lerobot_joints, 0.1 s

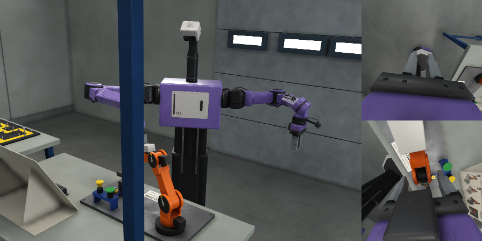R joints 107 69 78 124 -55 -96 38, 439 -224 305, 11 12 -99, 72 -70 -1, 77. L joints 96 128 90 123 -50 -118 -90, 247 550 290, 0 -1 -100, 82 -57 1, 26. Torso joints 823. Base. Camera 1896 97 925, -95 -8 -31, -9 100 3
{"right_j1.pos": 106.6, "right_j2.pos": 68.8, "right_j3.pos": 78.0, "right_j4.pos": 124.1, "right_j5.pos": -55.0, "right_j6.pos": -96.2, "right_j7.pos": 38.1, "right_grip.pos": 82, "left_j1.pos": 95.9, "left_j2.pos": 127.7, "left_j3.pos": 90.4, "left_j4.pos": 122.9, "left_j5.pos": -50.0, "left_j6.pos": -118.4, "left_j7.pos": -89.8, "left_grip.pos": 27, "t1.pos": 822.6, "forward.pos": 0.0, "left.pos": 0.0, "turn_left.pos": 0.0}

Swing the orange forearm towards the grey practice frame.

{"right_j1.pos": 113.7, "right_j2.pos": 70.9, "right_j3.pos": 81.5, "right_j4.pos": 126.7, "right_j5.pos": -43.2, "right_j6.pos": -105.7, "right_j7.pos": 43.6, "right_grip.pos": 82, "left_j1.pos": 95.9, "left_j2.pos": 127.8, "left_j3.pos": 90.7, "left_j4.pos": 123.0, "left_j5.pos": -49.7, "left_j6.pos": -118.5, "left_j7.pos": -89.7, "left_grip.pos": 27, "t1.pos": 821.7, "forward.pos": 0.0, "left.pos": 0.0, "turn_left.pos": 0.0}
